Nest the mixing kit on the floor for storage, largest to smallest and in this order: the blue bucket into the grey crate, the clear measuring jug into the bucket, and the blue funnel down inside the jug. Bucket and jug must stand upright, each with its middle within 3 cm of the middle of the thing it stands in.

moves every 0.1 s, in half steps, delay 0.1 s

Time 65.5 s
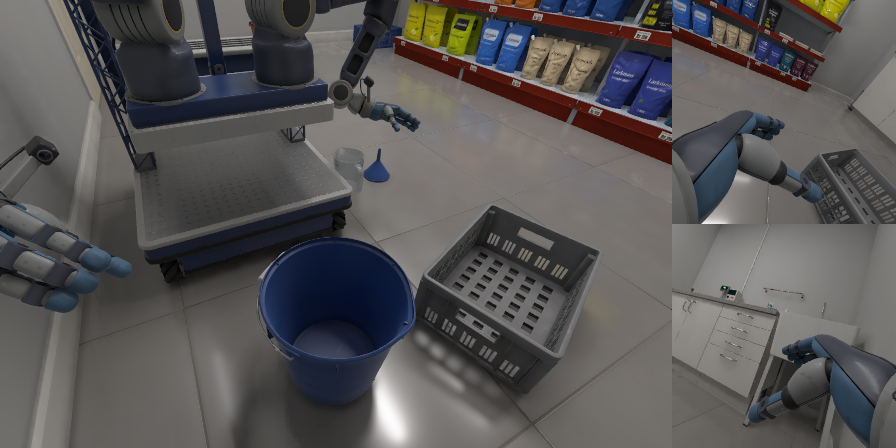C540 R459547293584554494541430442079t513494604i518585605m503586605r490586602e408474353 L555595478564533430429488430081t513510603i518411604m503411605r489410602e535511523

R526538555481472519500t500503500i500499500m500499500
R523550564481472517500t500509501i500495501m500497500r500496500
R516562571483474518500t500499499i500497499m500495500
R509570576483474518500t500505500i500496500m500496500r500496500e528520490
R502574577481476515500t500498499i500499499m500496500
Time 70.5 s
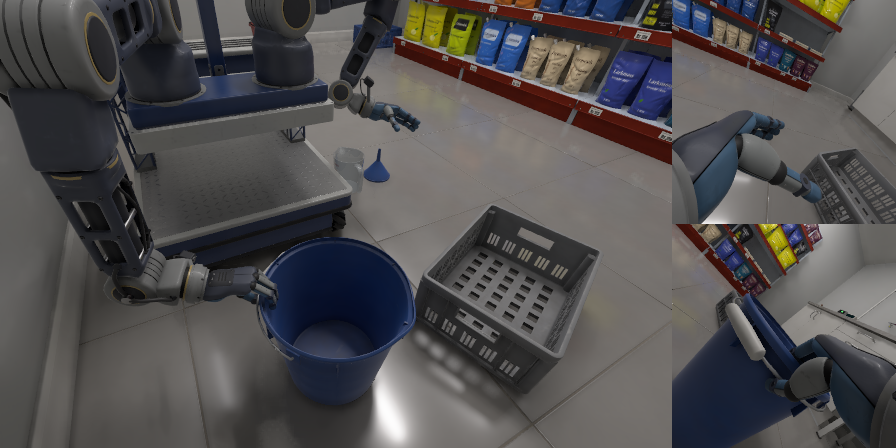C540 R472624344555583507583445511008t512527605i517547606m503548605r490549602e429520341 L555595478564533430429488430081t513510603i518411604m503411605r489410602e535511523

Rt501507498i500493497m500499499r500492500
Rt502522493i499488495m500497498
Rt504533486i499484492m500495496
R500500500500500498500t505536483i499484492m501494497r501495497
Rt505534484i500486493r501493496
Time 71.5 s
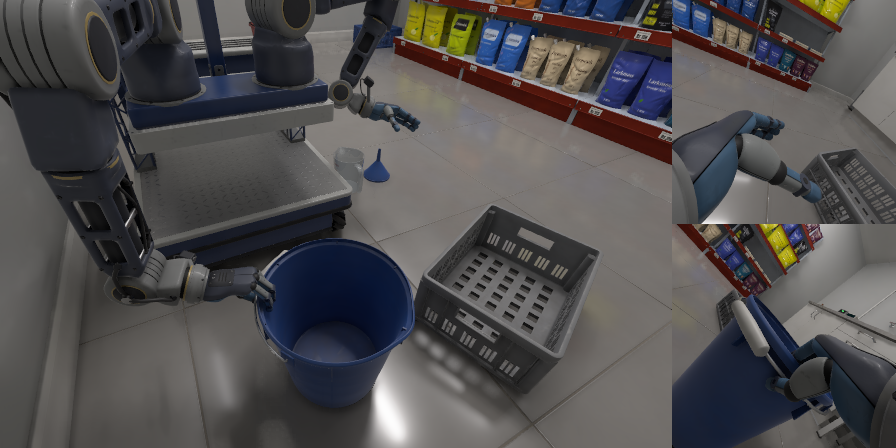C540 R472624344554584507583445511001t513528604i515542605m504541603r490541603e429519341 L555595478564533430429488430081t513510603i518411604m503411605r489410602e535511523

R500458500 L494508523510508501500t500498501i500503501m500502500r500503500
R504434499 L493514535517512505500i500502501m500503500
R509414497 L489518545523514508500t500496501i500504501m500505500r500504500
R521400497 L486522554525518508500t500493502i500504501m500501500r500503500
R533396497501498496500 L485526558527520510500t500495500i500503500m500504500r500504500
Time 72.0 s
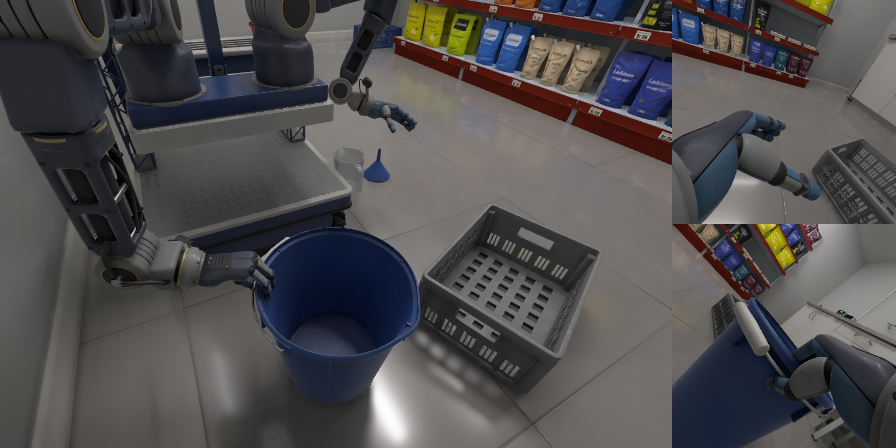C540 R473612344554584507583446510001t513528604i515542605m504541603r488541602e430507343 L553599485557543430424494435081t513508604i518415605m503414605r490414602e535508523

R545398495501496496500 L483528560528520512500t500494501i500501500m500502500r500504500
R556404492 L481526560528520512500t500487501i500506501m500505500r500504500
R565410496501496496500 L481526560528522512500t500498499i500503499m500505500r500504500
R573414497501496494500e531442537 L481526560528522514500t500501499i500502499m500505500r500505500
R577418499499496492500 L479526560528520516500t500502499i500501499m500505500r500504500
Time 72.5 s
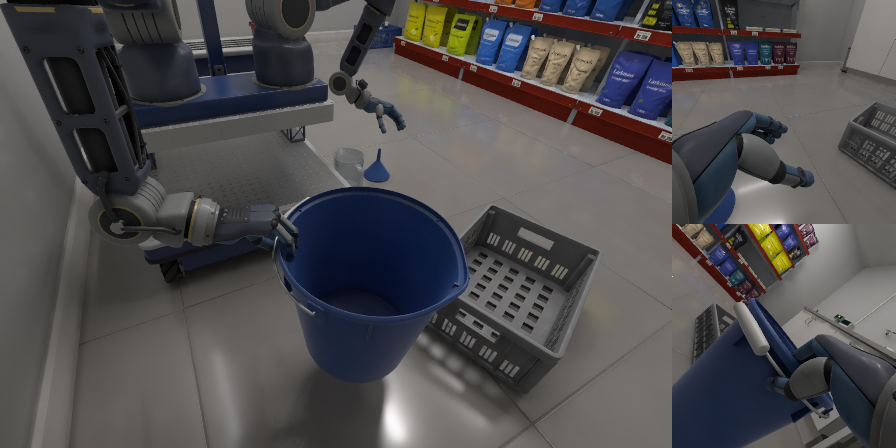C540 R486586342554584508583445512001t513528604i515542605m504541603r489540602e435483352 L548607501538566435413501451062t513495606i518422606m503420605r490420602e535504521

R578420504499496494500 L477528557526520518500t500497500i500505500m500505500r500505500
R580424508501496496500t502531485r502494497 L475528557526520518500m500505500r500504500
R585430515501496494500 L473528557526520518500t500496500i500505500m500505500r500505500
R590442520499496494500 L473528557523522520500i500505500m500505500r500504500e517512484
R595454525499496494500 L474528555523522522500t500497500i500505500m500505500r500505500
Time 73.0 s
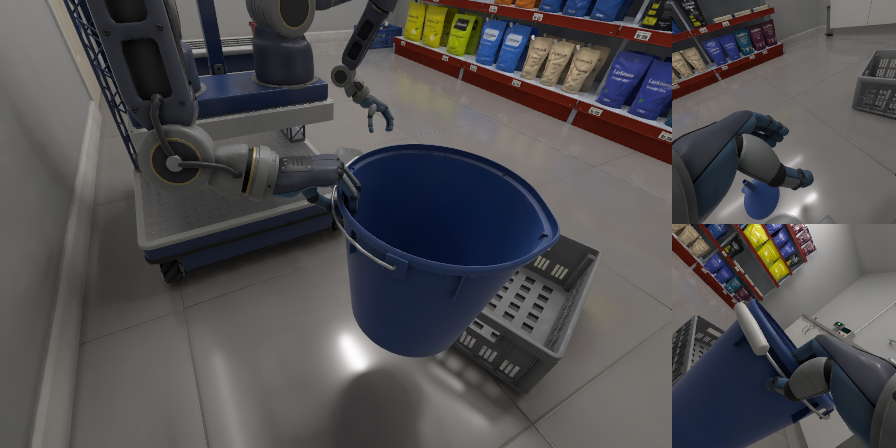C540 R508566343555583511581444515001t513528604i515542605m504541603r489540602e443471363 L541615517514585449405497468055t513495605i518427605m504427605r490427602e538503519

R599464529501496494500 L472532554523520522500t500497500i500505500m500504500r500504500
R600474535501494496500 L470540550521520521500t500497500i500504500m500504500r500504500
R599484539 L475554533516516517500t500497500
R599494541499496494500 L482564513511510510500t500496500
R596502545501494494500 L488558502505504505500t500498500i500502500
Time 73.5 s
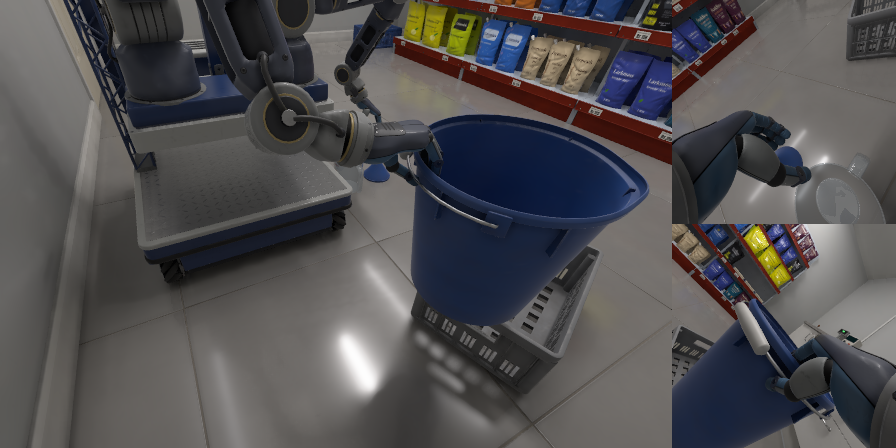C540 R536559352556582513580443519001t513528604i515542605m504541603r489540602e454470370 L533627531489593466403483485044t513490605i517434605m504434605r490433602e541511516

R596508547 L494540497t500492499i500505499m500503499
R593514551501496496500 L499520496t500498500i500502500m500501500
R591518552499496494500 Li500498500m500499500
R587522552499496494500e557548525 Lt500502500
R581524551501496496500t502531485i501487494r502494497e555550526
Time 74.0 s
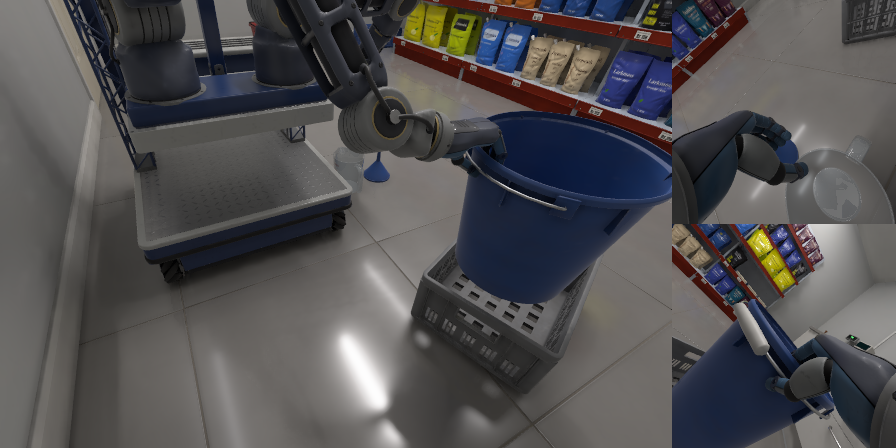C540 R562563364556581516578442523001t513528604i515542605m504541603r489540602e468480374 L531636531486594468403481486037t513486605i517436605m504435605r490434602e542519517

R572524547501496496500e545548523
R562522544e537546520
R547514535i500488495e528536516
R531508525501498496500e517524511
R512500512e508512503
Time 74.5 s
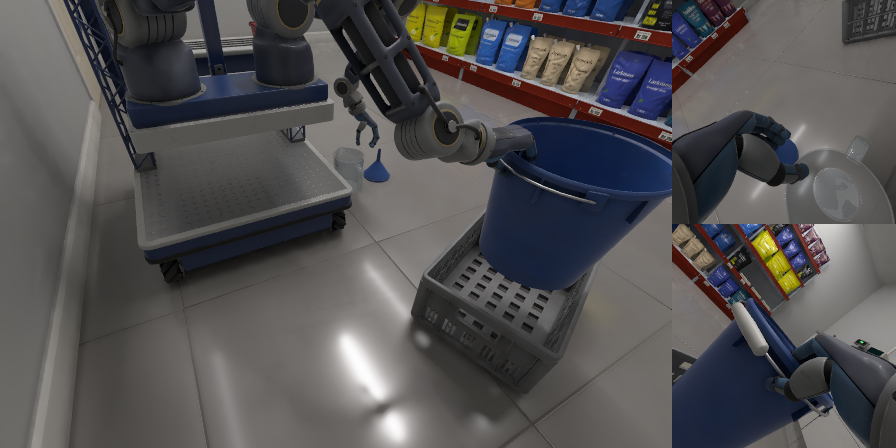C540 R581570377556581518577441525001t513528604i517543605m504541603r490541603e480492381 L531636531486594468403481486040t513487604i518434605m504434605r490434602e542519517

Re502506498
R498496500
hold
hold
hold
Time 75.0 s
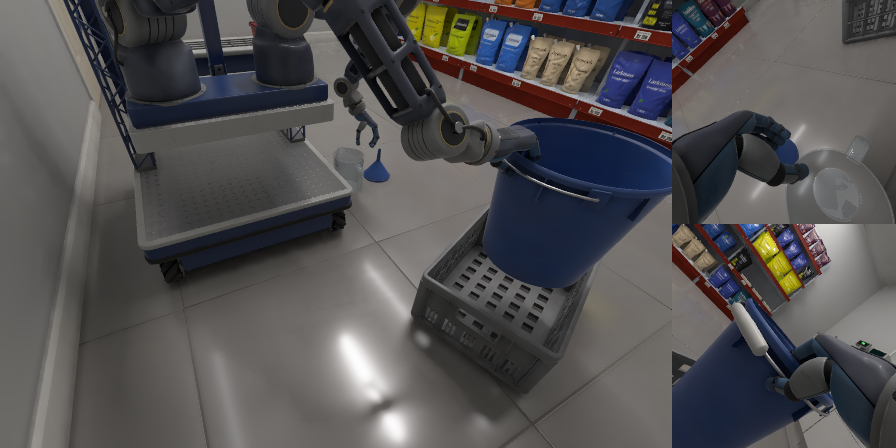C540 R583570378556581518577441526002t513528604i517543605m504541603r490541603e481494381 L531636531486594468403481486040t513487604i518434605m504434605r490434602e542519517

R502512502500496498500
R504530503500490498500
R504554503502488500500i499488495r501493496
R502572500502490500500
R500590500500494498500
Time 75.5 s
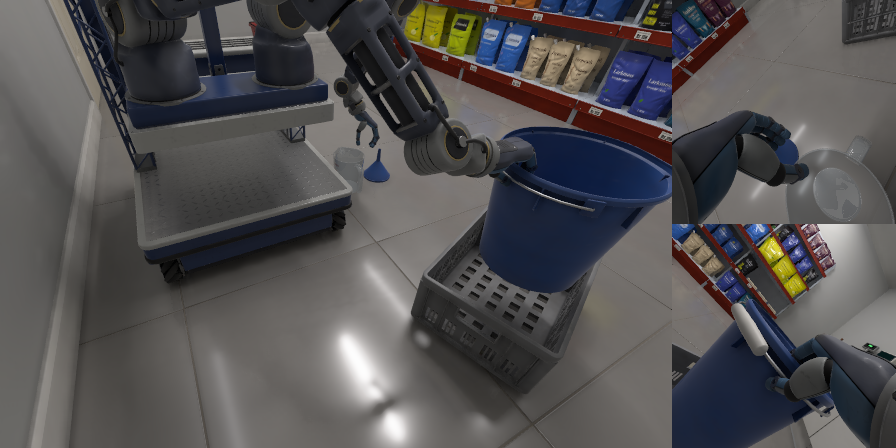C540 R583578379554582521576442530002t513528604i517543605m504541603r490541603e484501381 L531636531486594468403481486040t513487604i518434605m504434605r490434602e542519517

R500600500
R500602502
R500596502i500486494
R500582500
R500566500i499488495
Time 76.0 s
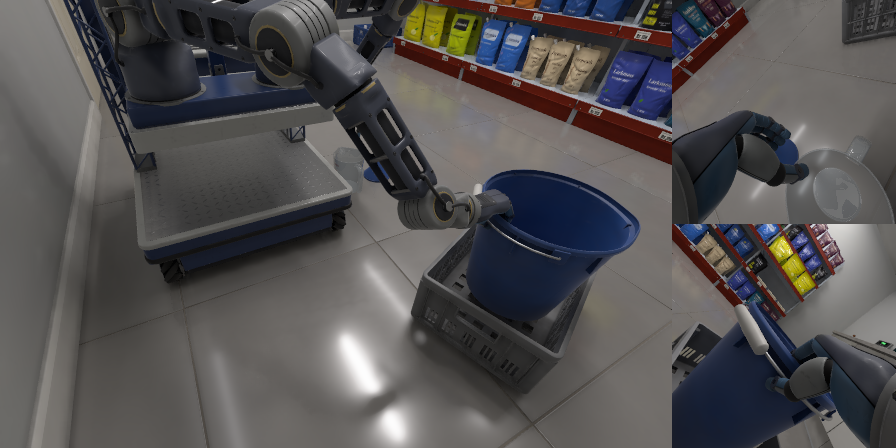C540 R584605379552582523576443532002t513528604i518543605m504541603r489540602e487527381 L531636531486594468403481486040t513487604i518434605m504434605r490434602e542519517

R498548500i497493497
R498536500
R500526498i498489496r502491495
R500520500i498487495m500495497
R500508500i499485494r503492496
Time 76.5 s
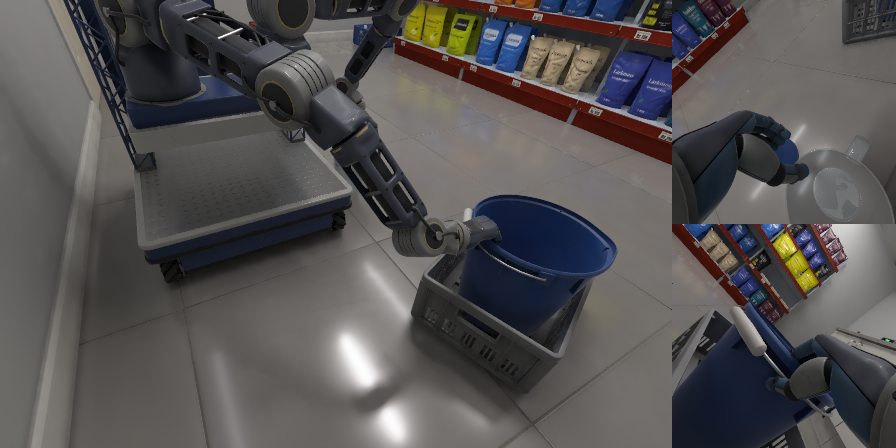C540 R584619379552582523576443532003t512528604i518546606m504541603r488540602e486543384 L531636531486594468403481486040t513487604i518434605m504434605r490434602e542519517

R500502500500500500500t501524491i500488495m500497498r503495498
Rt499509498i499497499m500499500r500499500
Rt499499500i497503501m500502501r499502500
Rt499497499i498505500m500504500r499502499
Rt499496499i499506500m500506500r499506500
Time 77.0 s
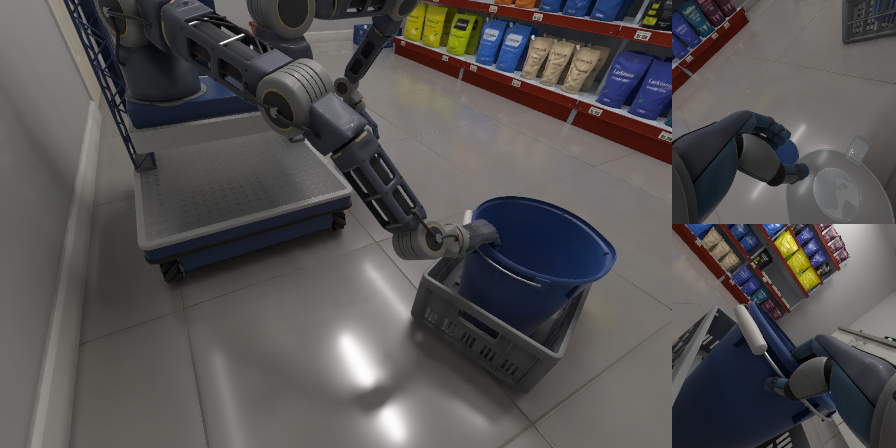C540 R584621379552583523576444532005t513526605i518546606m504542603r488540602e485546385 L531636531486594468403481486040t513487604i518434605m504434605r490434602e542519517

Rt499486499i500521499m500513501r498525500
Rt500480499i500516500m500522502r500527501
Rt500489500i500514499r501515500
Rt500497500m500512500r503508499
Rm499505500
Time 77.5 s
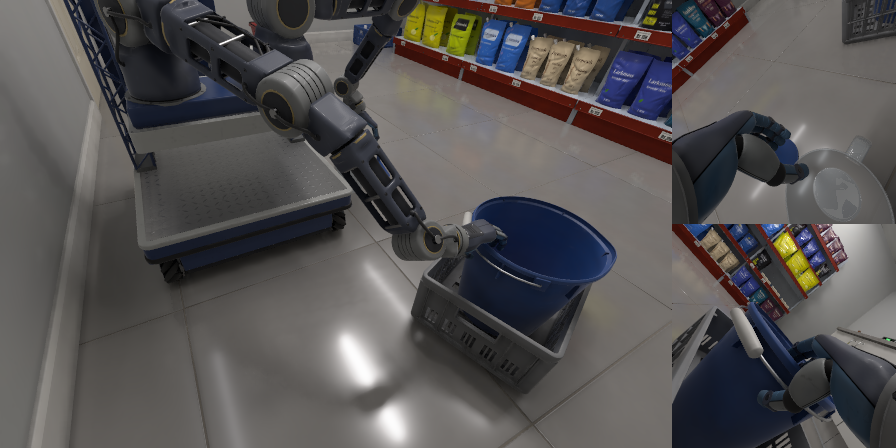C540 R584621379552582523576443532043t513508604i517565606m504563605r487566603e485546385 L531636531486594468403481486040t513487604i518434605m504434605r490434602e542519517

Rt500502500i501501500
hold
hold
R496484499 L498514502i500501500m500501500
R492468497 L498534502t500496500i500505500m500505500r500504500
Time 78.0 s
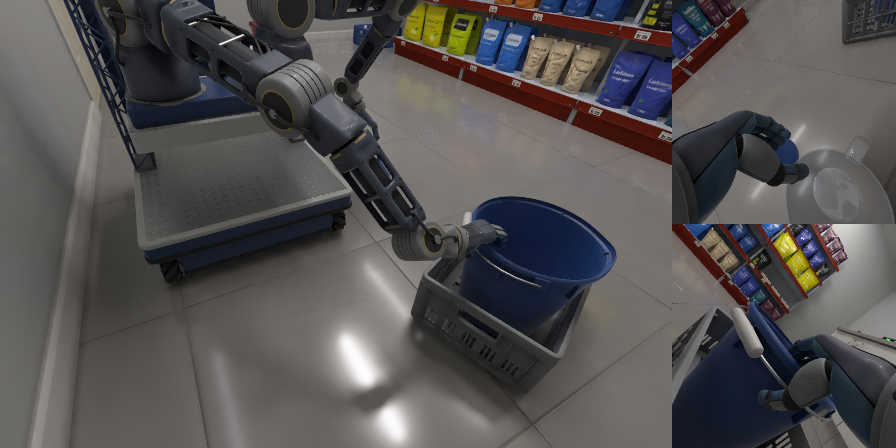C540 R584621379552582523576443532045t512510604i518568605m503568605r489569602e485546385 L531636531487594468403481486040t513487604i518434605m504434605r490434602e542519517

R491450495 L496550497t500492499i500504500m500502500
R486440496 L495556493t500496500i500504500m500504500r500504500
R485436494 L495550493t500499500i500501500m500501500r500504500
R485440494 L497536495502500500500t500492499i500505500m500503500r500506500e501534494
R488452496 L498518498t500497500m500504500r500504500
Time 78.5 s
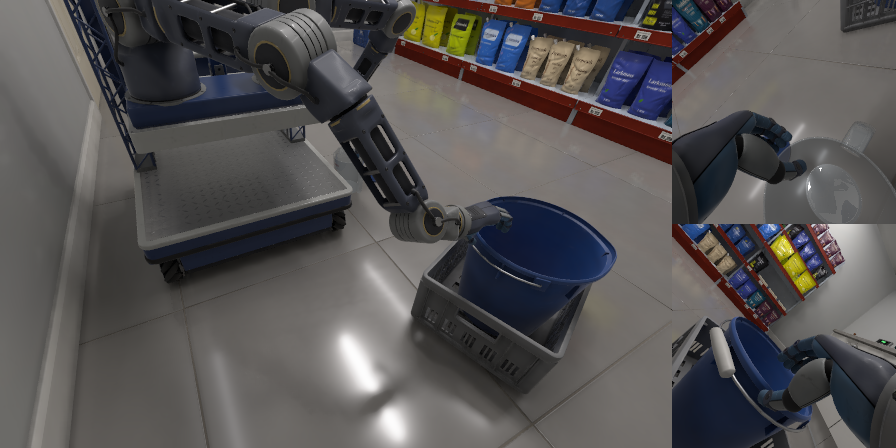C540 R581607377553582523576443532045t512510604i518568605m503568605r489569602e486528380 L530650530486594468403481486030t513481604i517439605m504439605r490440602e540530518

R492466497 Lt500497500i500504500m500505500r500505500
R496482499 Lt500498501i500504500m500505500r500505500
R498492500 Li500504500m500505500r500505500
Lt500497500i500504500m500505500r500505500
Lt500495500i500505500m500505500r500505500
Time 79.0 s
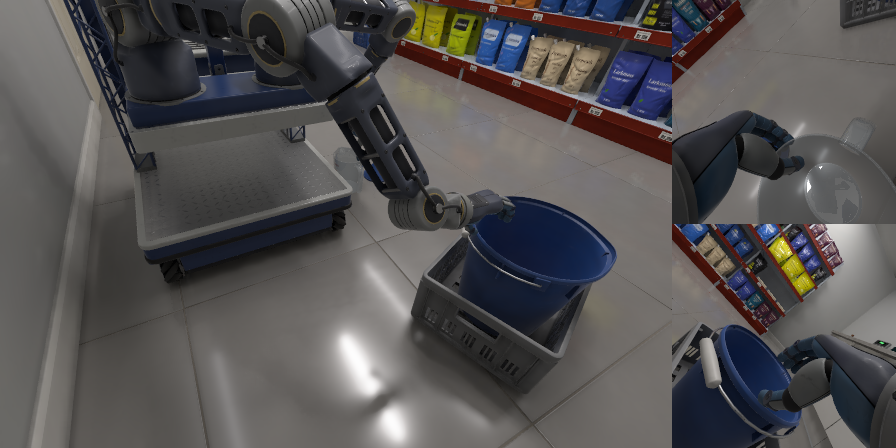C540 R579601377552582523576443532045t512510604i518568605m503568605r489569602e485520379 L530651530486594469403481486017t513476605i517446605m504446605r490448602e540533518

Lt500495500i500505500m500505500r500505500
Lt500495500i500505500m500505500r500505500
Lt500495500i500505500m500505500r500505500
Lt500495500i500505500m500505500r500505500
Lt499495500i500504500m500505500
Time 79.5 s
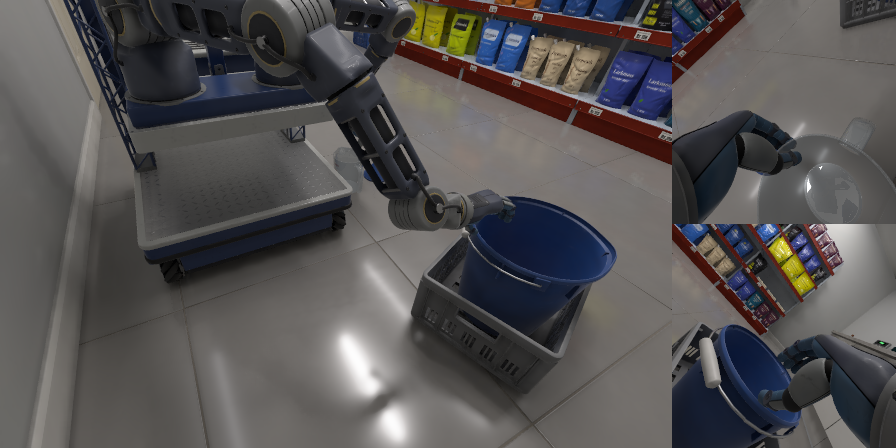C540 R579601377552582523576443532045t512510604i518568605m503568605r489569602e485520379 L530651530486594469403481486003t513469605i517453606m504454605r490455602e540533518

Lt500495500i500502500m500502500r500503500
Lt501487495i500508497m500503498r500503500
Lt503476488i499514493m500506496
Lt504471483i498518491m500508495r501505497
Li498517491r501506497
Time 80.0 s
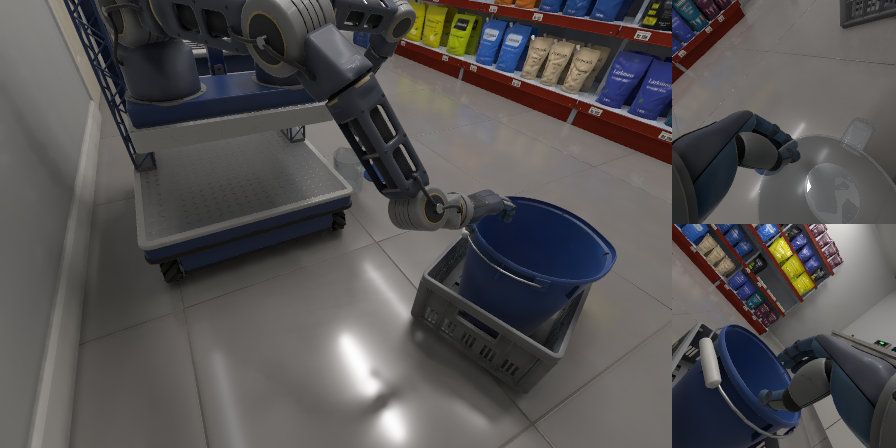C540 R579601377552582523576443532045t512510604i518568605m503568605r489569602e485520379 L530651530486594469403481486000t513466604i518456605m503456605r489459603e540533518

Lt504471484i498518491m501509495
Lm502508496r501503498
Lr501503499
hold
hold
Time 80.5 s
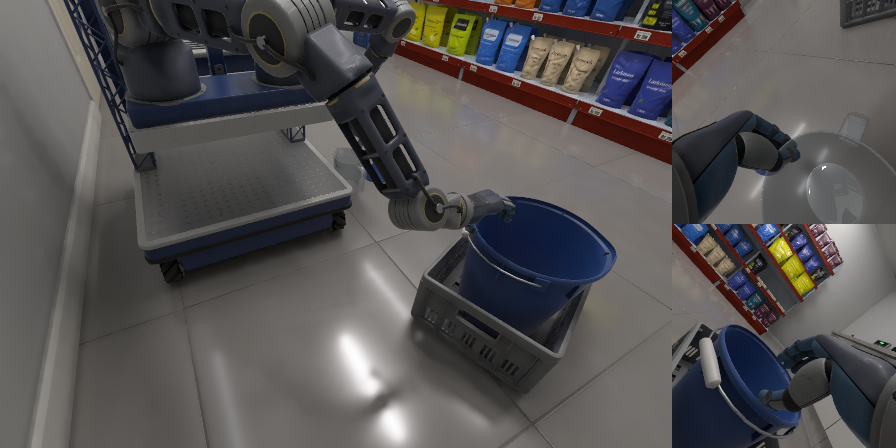C540 R579601377552582523576443532045t512510604i518568605m503568605r489569602e485520379 L530651530486594469403481486000t514466604i517456605m505457605r490461602e540533518

hold
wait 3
Le495494507
Le485486520
Le475480531
R497496495 L500490500
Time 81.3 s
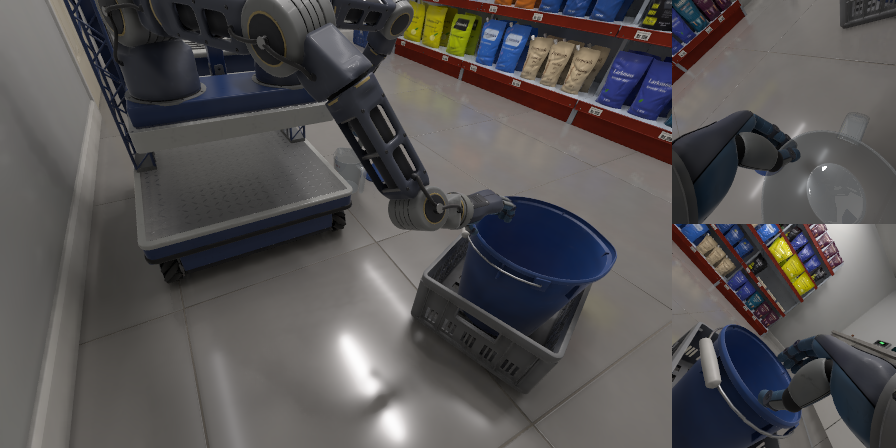C540 R579601377552582523576443532045t512510604i518568605m503568605r489569602e485520379 L530651530486594469403481486000t514466604i517456605m505457605r490461602e539531520

R491490480500504500500 L500472500
R484480461500508500500 L502450500
R478470444500510500500 L508426501
R470466429500512500500 L518410499498498502500e518420476
R464458418500514500500 L533402495498496502500
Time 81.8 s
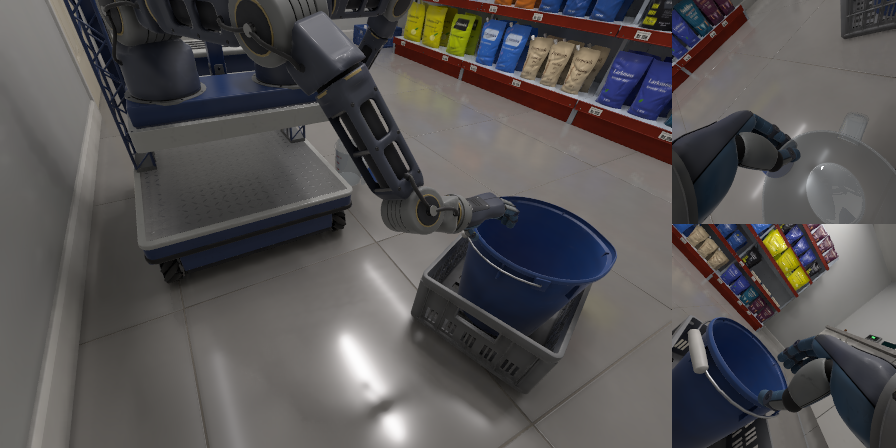C540 R575597367554582520578443527045t512510604i518568605m503568605r489569602e482516375 L531639530486594469403481485000t514466604i517455605m505457605r490461602e538520521

R459456413500516500500 L548402489500494500500
R459454411500516500500 L563408487500492500500e506402462
R460458415500516500500e463470466 L574420481498492500500e504410458
R463462426500514500500 L581426476498492500500
R467470438500512500500 L584432468500490502500
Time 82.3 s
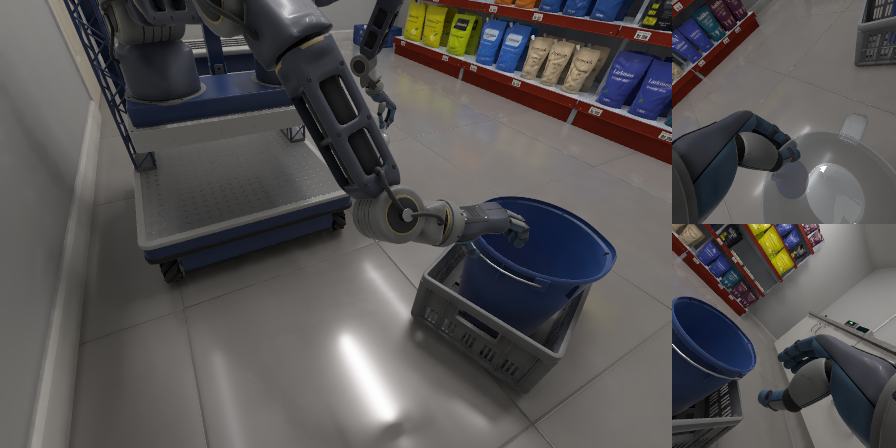C540 R565586344556582512581443515045t512510604i518568605m503568605r489569602e473506367 L547615526489594468404481479000t514466604i517455605m505457605r490461602e541495511

R476474456498508500500 L584432466500490502500
R484484471500504500500 L581434458500490500500
R492492487500502500500 L578438451500490500500
L575440445500492500500
L574444438500492500500
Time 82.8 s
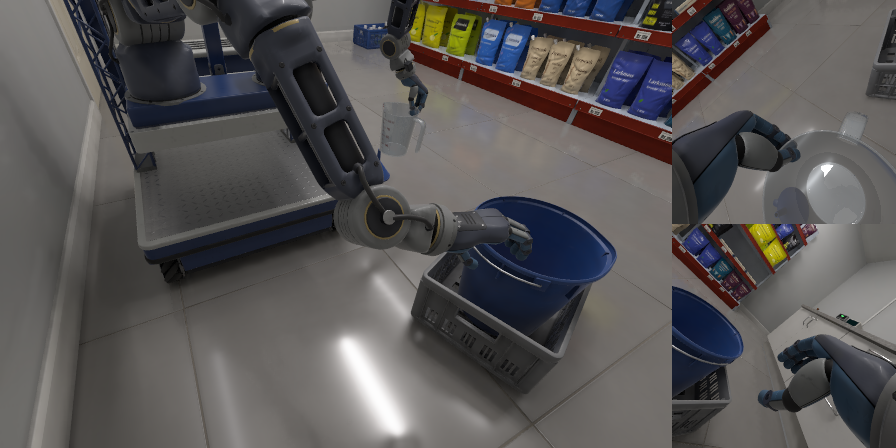C540 R560582335556582509581443511045t512510604i518568605m503568605r489569602e469503363 L569598514491594467407481470000t514466604i517455605m505457605r490461602e542477494

L573448430498490500500
L572452426498490500500
L570456424500490500500
L567462421500490500500
L565464417500490500500
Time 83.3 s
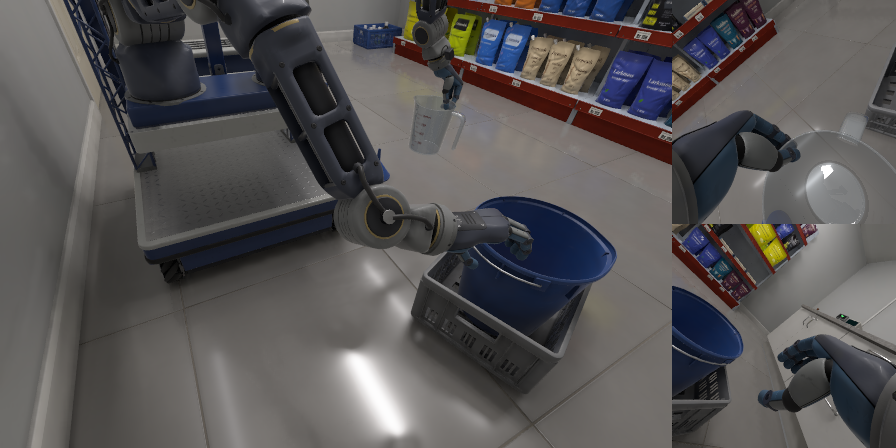C540 R560582335556582508581443511045t512510604i518568605m503568605r489569602e469503363 L589585494494594466410481462000t514466604i517455605m505457605r490461602e540466477

L562468412500490500500
L558472408500492500500
L554476407500492500500
L553476405500490500500
L549480402500490500500
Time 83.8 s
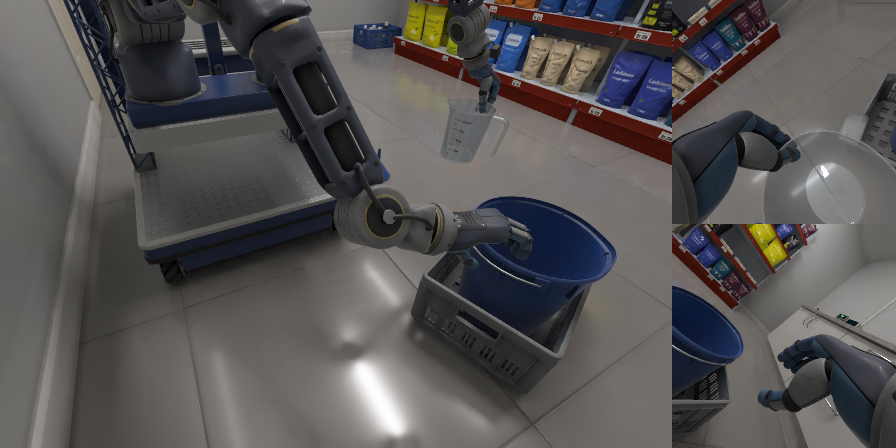C540 R560582335556582508581443511045t512510604i518568605m503568605r489569602e469503363 L605578469497594466413481454000t514466604i517455605m505457605r490461602e539463466

L546482400498490500500
L542486399498490500500
L540488397500492500500t502471484i499519491m499508496r500502499e514518462
L538490395500492500500e516522460
L534490396500490500500e515524456
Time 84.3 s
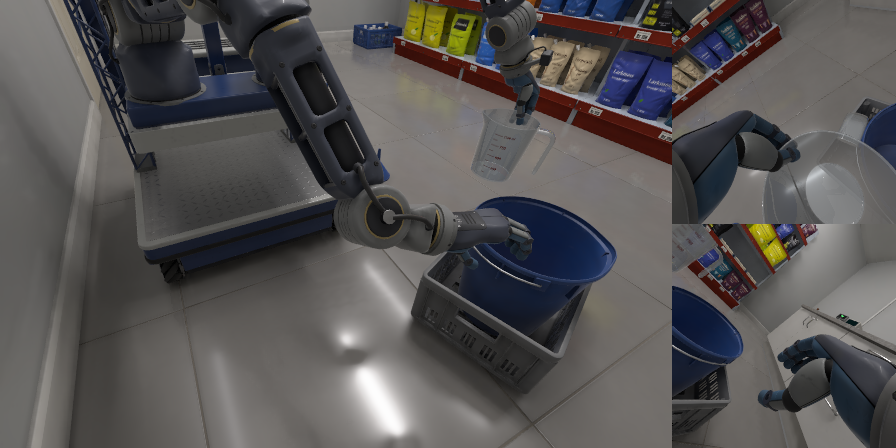C540 R560582335556582508581443511045t512510604i518568605m503568605r489569602e469503363 L617575441500594466418480447000t514466604i517456606m505457605r490461602e541465457

L530494393498490500500e516530450
L524494392498492498500e514532446
L516496391500492498500e509530441
L508496394500492500500
L503496401500492500500
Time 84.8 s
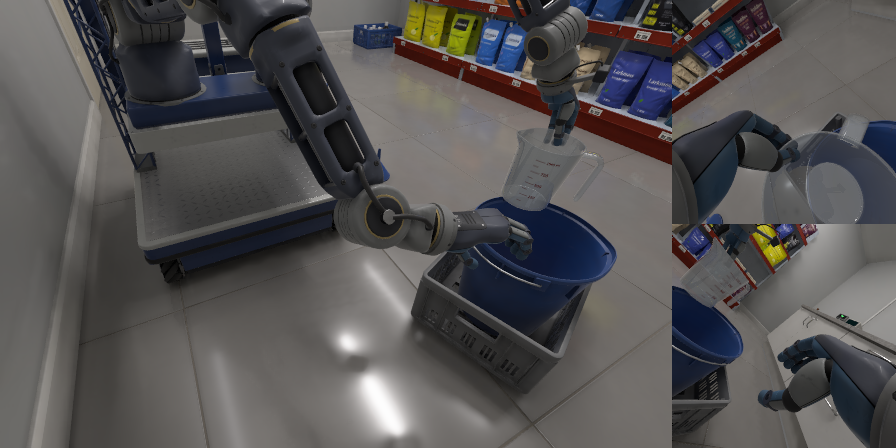C540 R560582335556582508581443511045t512510604i518568605m503568605r489569602e469503363 L624574412503594466422481440000t513466604i518456606m504457605r490461602e544473443

L500496417498494500500
L497496441498496500500
L497496465
L498496484
hold
